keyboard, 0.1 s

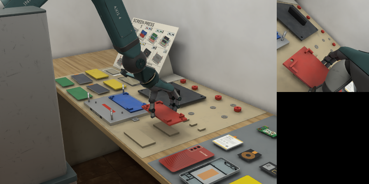R 69 491 1072, 1 100 1, 85 -2 53, 70, tips 16 5 125, 21 89 125, 4 90 126. Base. Camera 568, -1 36 93, 100 3 0

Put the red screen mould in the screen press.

> a16 r3 s10 x15
